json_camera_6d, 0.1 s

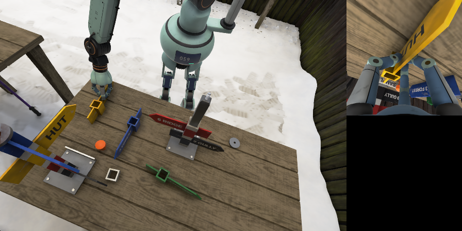R -353 -95 795, -20 73 65, 96 27 -1, 1, tips 0 -12 146, 5 4 145, -5 4 144. Base. Camera 727, 13 -50 -86
{"arm": {"position": [-0.353, -0.095, 0.795], "rotation": [0.187, -0.624, 0.759, 0.962, 0.273, -0.013], "gripper": 0.001, "thumb": [0.000, -0.012, 0.146], "index": [0.005, 0.004, 0.145], "middle": [-0.005, 0.004, 0.144]}, "base": [0.000, 0.000, 0.000]}

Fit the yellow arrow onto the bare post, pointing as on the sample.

{"arm": {"position": [-0.352, -0.098, 0.789], "rotation": [0.187, -0.624, 0.759, 0.962, 0.273, -0.013], "gripper": 0.037, "thumb": [0.000, 0.018, 0.124], "index": [-0.027, -0.015, 0.112], "middle": [0.026, -0.016, 0.112]}, "base": [0.000, 0.000, 0.000]}
